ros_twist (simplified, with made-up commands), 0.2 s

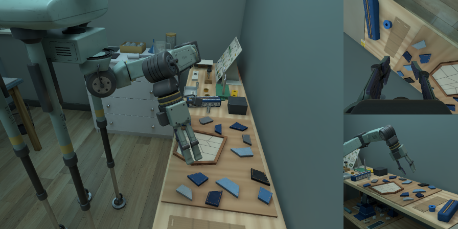R 609 -261 195, 38 -25 -89, -47 77 -42, 53. Base. Camera 655 -728 608, -17 83 -53, 98 20 0

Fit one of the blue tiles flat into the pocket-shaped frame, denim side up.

twist: {linear: {x: 0.151, y: 0.008, z: -0.171}, angular: {x: 0.03, y: 0.62, z: 1.01}}
gripper: {position: 0.053}
cmd_vel: {linear: {x: 0.000, y: 0.000}, angular: {z: 0.00}}
